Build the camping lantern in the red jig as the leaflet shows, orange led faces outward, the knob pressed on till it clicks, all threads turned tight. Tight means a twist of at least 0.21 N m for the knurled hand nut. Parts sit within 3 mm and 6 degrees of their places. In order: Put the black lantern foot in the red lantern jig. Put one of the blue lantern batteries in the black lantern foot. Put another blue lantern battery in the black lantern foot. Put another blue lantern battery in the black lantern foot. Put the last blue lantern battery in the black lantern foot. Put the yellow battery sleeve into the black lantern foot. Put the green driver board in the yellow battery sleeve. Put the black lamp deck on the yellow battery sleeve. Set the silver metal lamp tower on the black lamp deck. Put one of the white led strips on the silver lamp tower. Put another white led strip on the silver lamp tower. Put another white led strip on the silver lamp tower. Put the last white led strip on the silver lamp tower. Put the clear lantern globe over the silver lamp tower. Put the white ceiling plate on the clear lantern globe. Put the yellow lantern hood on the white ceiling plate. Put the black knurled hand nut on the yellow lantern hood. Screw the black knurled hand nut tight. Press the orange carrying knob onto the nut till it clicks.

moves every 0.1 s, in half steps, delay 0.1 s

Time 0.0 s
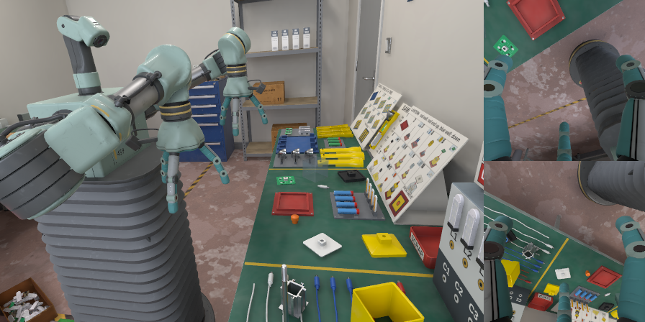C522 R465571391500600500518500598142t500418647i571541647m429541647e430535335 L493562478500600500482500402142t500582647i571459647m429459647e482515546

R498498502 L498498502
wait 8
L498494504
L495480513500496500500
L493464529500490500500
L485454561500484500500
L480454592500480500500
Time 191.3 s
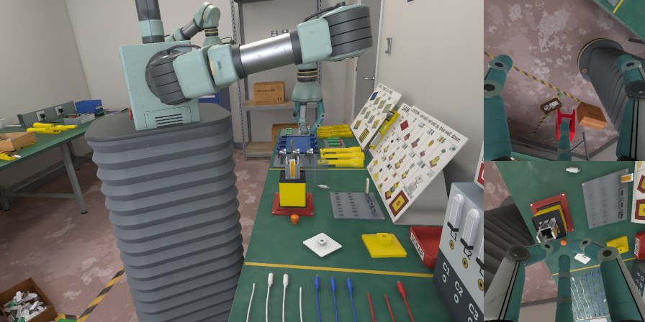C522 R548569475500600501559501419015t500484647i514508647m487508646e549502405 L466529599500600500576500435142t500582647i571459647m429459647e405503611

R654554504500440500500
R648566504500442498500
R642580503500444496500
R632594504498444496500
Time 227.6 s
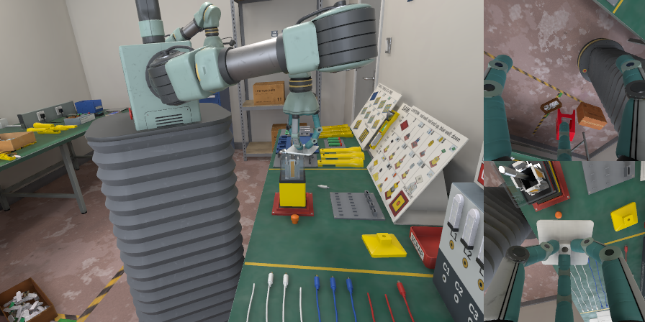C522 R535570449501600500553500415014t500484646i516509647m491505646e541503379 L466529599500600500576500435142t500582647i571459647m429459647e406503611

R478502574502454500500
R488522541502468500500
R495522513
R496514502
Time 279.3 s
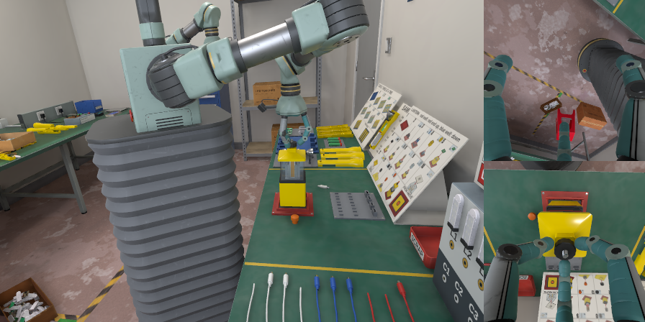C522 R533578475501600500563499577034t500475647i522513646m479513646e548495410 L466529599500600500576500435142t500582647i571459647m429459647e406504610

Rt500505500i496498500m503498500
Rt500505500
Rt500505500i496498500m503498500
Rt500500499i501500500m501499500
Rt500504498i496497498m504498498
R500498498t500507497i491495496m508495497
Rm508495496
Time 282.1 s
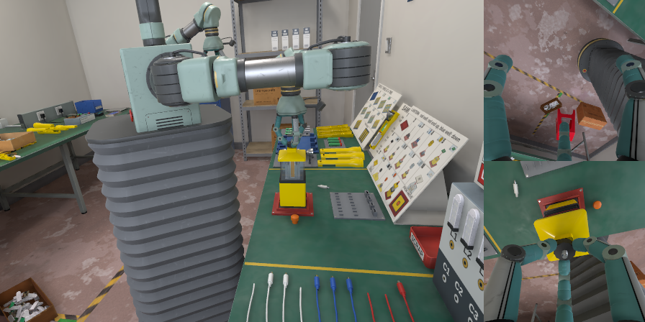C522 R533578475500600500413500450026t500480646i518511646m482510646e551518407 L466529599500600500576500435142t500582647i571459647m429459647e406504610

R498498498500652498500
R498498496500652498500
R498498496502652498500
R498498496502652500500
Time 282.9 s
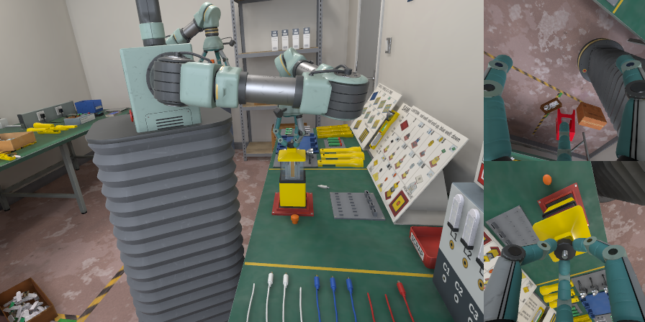C522 R533578475501600500462500593026t500480646i518511646m482511646e550533408 L466529599500600500576500435142t500582647i571459647m429459647e406504610

Rt500505498i493496497m506496497
hold
hold
Ri493496497
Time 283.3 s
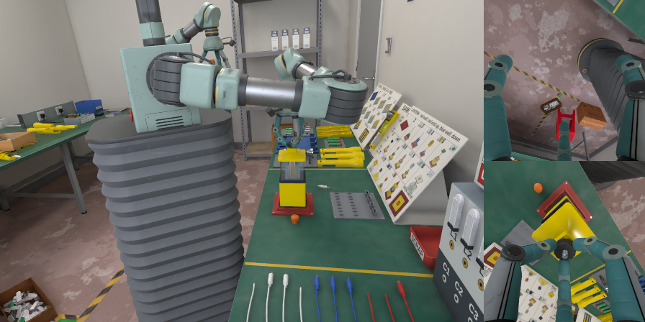C522 R533578475500600500484500599026t500480646i519511646m482511646e550535409 L466529599500600500576500435142t500582647i571459647m429459647e406504610

Rt500502499i497498499m503498499
Rt500499500i501500500m499500500
Rt500498500i502501500m498501500
Rt500498500i502501500m498501500
hold
R498498496500498500500
R498498498500476500500t500498500
R498498498500442500500
R498498498500402500500m499501500
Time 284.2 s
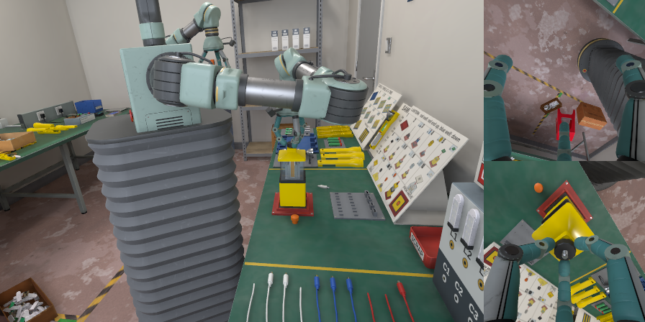C522 R533578475500600500481500598032t500476646i521512646m479512646e550535409 L466529599500600500576500435142t500582647i571459647m429459647e406504610

R498496496500374500500
R498496496500356500500
R498496496500350500500
R498498498500348500500
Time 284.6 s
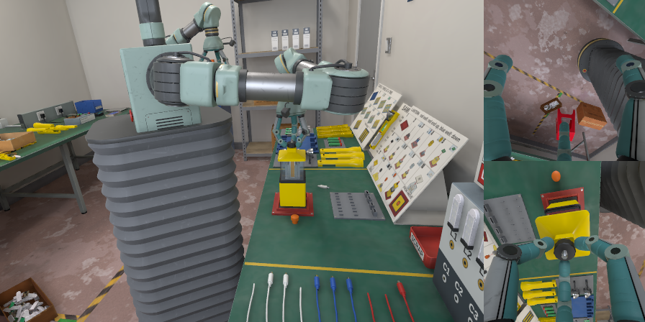C522 R533578475501600500427501568034t500475646i521512646m479513646e550529408 L466529599500600500576500435142t500582647i571459647m429459647e406504610

R498498498500348500500
R498498498500348500500e502460500
R498496498500346500500
R498498498500346502500
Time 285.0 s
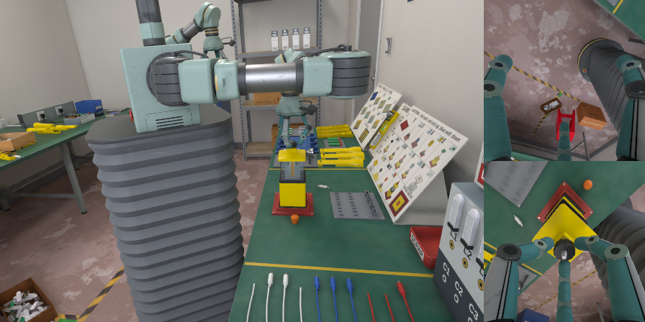C522 R533578475501600500400501498034t500475646i521512646m478513646e551521407 L466529599500600500576500435142t500582647i571459647m429459647e406504610

R498496498500346500500
R498498498500348500500
R498498498500348500500
R498498496500348500500
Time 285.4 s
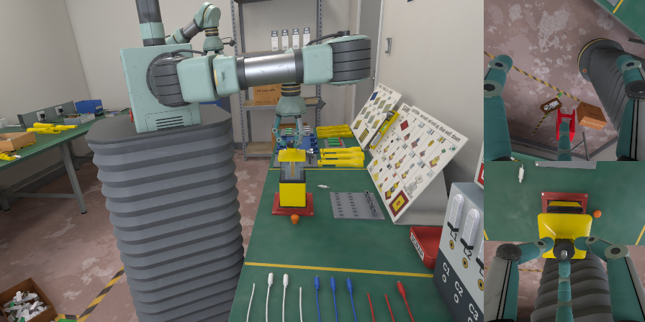C522 R533578475500600500447500415034t500475646i521512646m478513646e551514407 L466529599500600500576500435142t500582647i571459647m429459647e406504610

R498498496500346500500
R498496496500346500500
R498498498500346500500
R500498498500348500500
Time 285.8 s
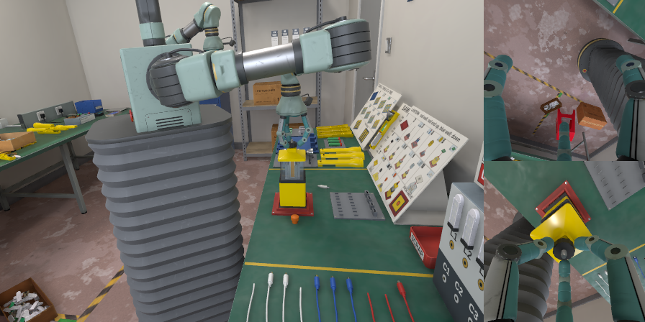C522 R533578475500600500532500405034t500475646i521512646m478513646e550507408 L466529599500600500576500435142t500582647i571459647m429459647e406504610

R500498498500348500500
R500496498500348500500
R498496498500348500500
R498498498500346500500
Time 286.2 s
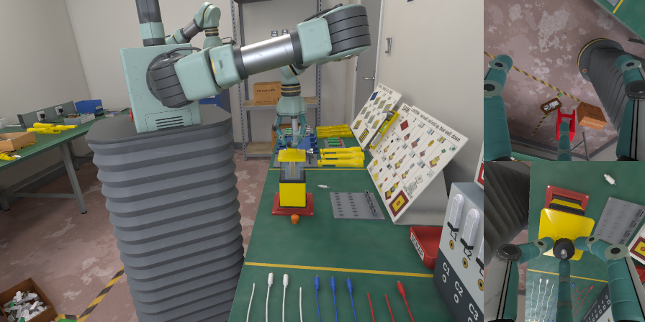C522 R533578475500600500593500464034t500475646i521512646m478513646e549501409 L466529599500600500576500435142t500582647i571459647m429459647e406504610

R498498496498348500500
R498498496500356500500
R498498498500372500500
R498498498500408500500
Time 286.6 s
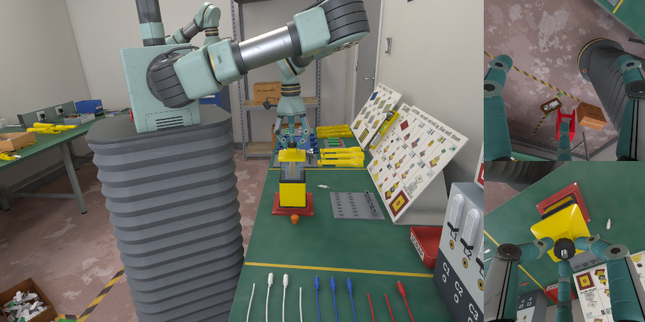C522 R533578475501600500588499548034t500475646i521512646m478513646e548496410 L466529599500600500576500435142t500582647i571459647m429459647e406504610

hold
hold
R498498498500496500500
hold
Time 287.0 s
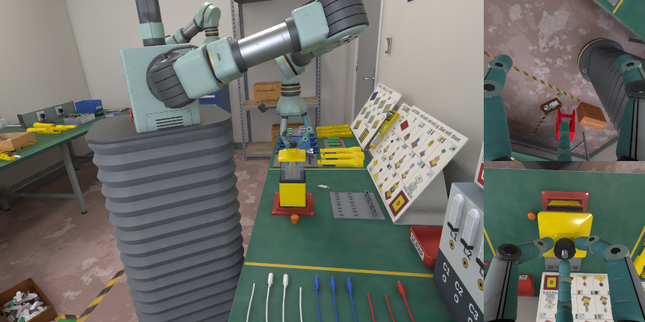C522 R533578475501600500562500578034t500475646i521512646m478513646e548494411 L466529599500600500576500435142t500582647i571459647m429459647e406504610

hold
Rt500505500i496498500m503498500
hold
Rt500505500i496498500m503498500
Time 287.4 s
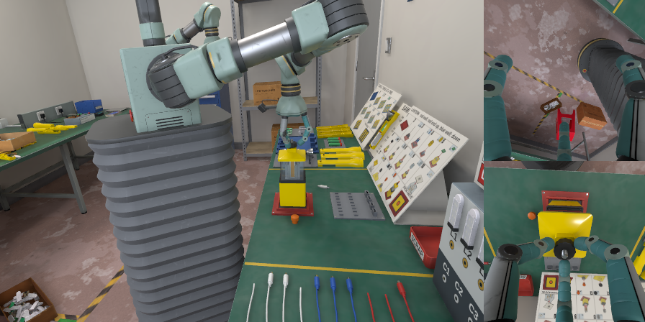C522 R533578475501600500562500579033t500476646i521512646m479513646e548494411 L466529599500600500576500435142t500582647i571459647m429459647e406504610

Rt500499500i500501500m504498500
Rt500501499i499499499m502499500
Rt500505498i495497497m504498498
Rt500508497i491494496m507496496
hold
R498498496500510500500m506496497
R498496496500540500500
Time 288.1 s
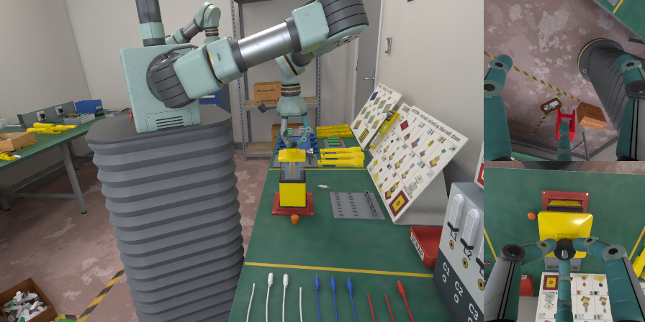C522 R533578475500600500562500579026t500479646i519511646m482511646e548494411 L466529599500600500576500435142t500582647i571459647m429459647e406504610

R498496496500578500500
R498498498502614500500
R498498498502636500500
R498498498502648500500
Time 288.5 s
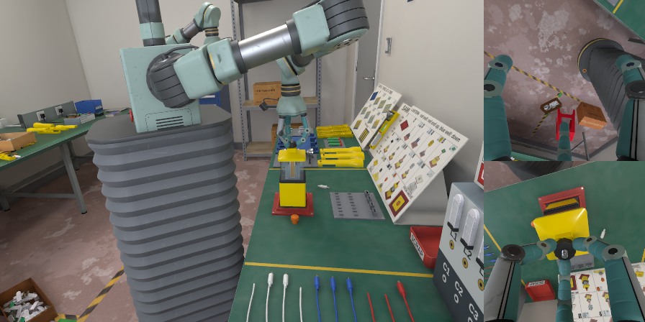C522 R533578475500600500585500552026t500479646i519510646m482511646e548496410 L466529599500600500576500435142t500582647i571459647m429459647e406504610

R500498496500652500500i490496496m506495497
R500498498500654500500t500508497i489495495m507494496
R500498498500652498500t500509497i488495495m508494496
R498498498500652498500i488494495
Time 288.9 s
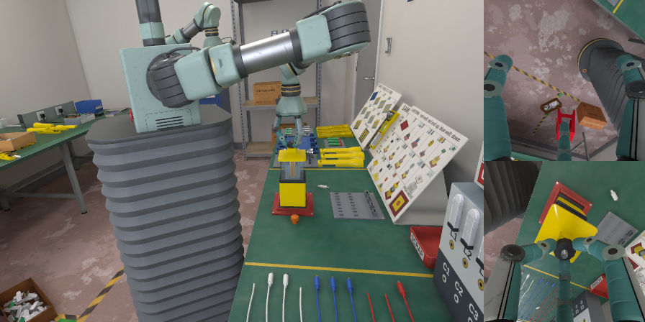C522 R533579475500600500595500470026t500479646i519510646m482511646e549501409 L466529599500600500576500435142t500582647i571459647m429459647e406504610

R498498496500652498500m509494496
R498498496502654500500
R498498496502654500500t500509496
R498498496502654500500
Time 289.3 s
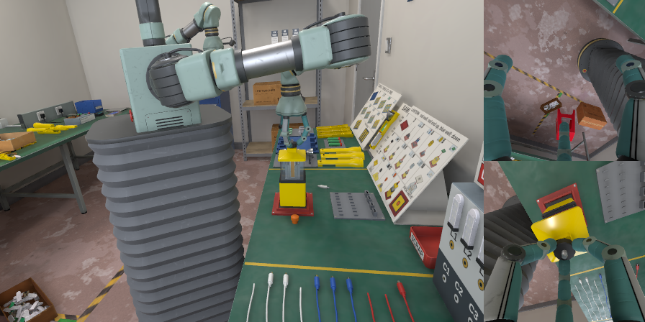C522 R533579475501600500548499412025t500479647i518510646m482510646e550507408 L466529599500600500576500435142t500582647i571459647m429459647e406504610

R498498496500654500500
R498498496500654500500
R498498498500654500500
R498498498500652500500
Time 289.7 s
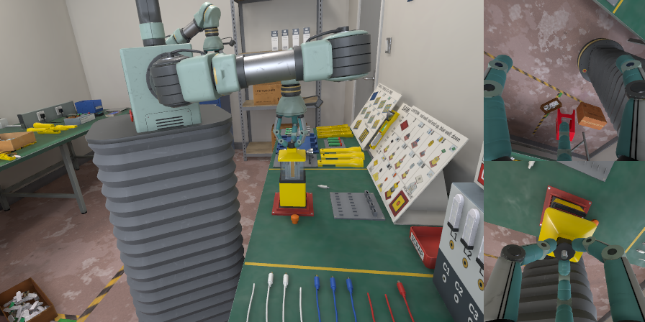C522 R533579475500600500453500412025t500480646i518510646m482510646e551514407 L466529599500600500576500435142t500582647i571459647m429459647e406504610

R498498498500652500500
R498498496500652500500
R498498496500654500500
R498498496500654500500
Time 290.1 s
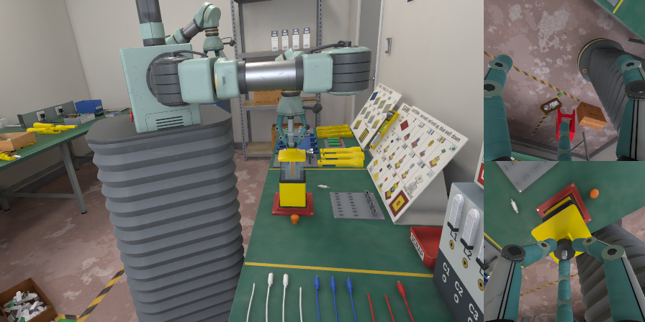C522 R533579475500600500405500469025t500480646i518510646m482510646e551521407 L466529599500600500576500435142t500582647i571459647m429459647e406504610

R498498498500654500500
R498498498500652498500
R498498498500648498500
R498498496500634498500
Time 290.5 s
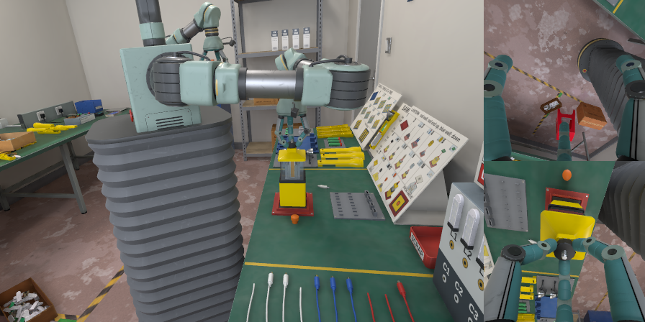C522 R533579475500600500422500563025t500480646i518511646m482511646e550528408 L466529599500600500576500435142t500582647i571459647m429459647e406504610

R498498496502612500500e493544507
R498498496502572500500t500508497i490494496m509494496
Rt500506498i493495497m506495497
R498498498500510500500
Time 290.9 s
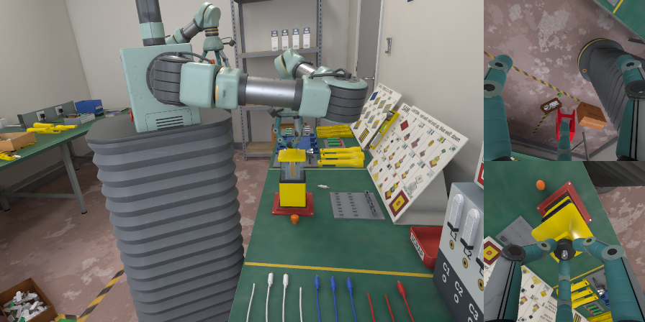C522 R533579475500600500479500598025t500480646i518511646m482511646e550535408 L466529599500600500576500435142t500582647i571459647m429459647e406504610

hold
hold
Rt500504498i495497498m504497498
Rt500501500i499499500m501499500
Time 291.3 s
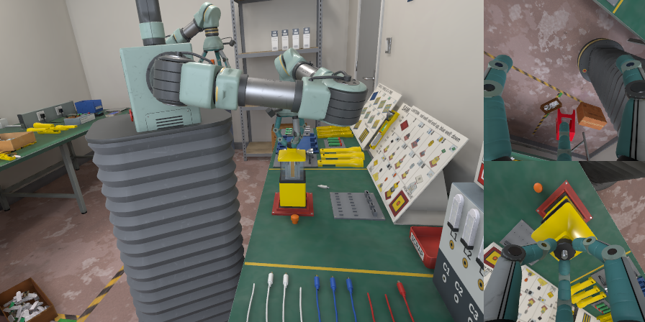C522 R533579475500600500483500599027t500479647i519511647m481511646e550536409 L466529599500600500576500435142t500582647i571459647m429459647e406504611

Rt500499500i501501500m499501500
Rt500498500i502501500m498501500
Rt500497500i502501500m497501500
Ri502501500m498501500
Rt500498500
hold
R498498498500490500500
R498498496500460500500
